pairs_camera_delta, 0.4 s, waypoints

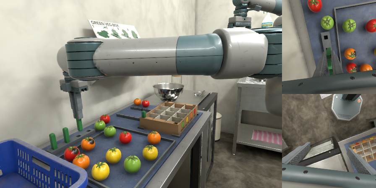R 548 -256 1012, 5 97 24, -89 15 -43, 128. L -283 98 807, 5 97 26, 84 9 -53, 15. Base. Camera 405, -5 -97 -24

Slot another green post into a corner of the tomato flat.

R: position x=+0 y=+0 z=+0 rotation rx=+0.0 ry=+0.0 rz=+0.1 | L: position x=+146 y=-51 z=+25 rotation rx=+3.4 ry=-0.4 rz=-2.7 grip=-15 | base forward=+0 left=+0 turn_left=+0.0
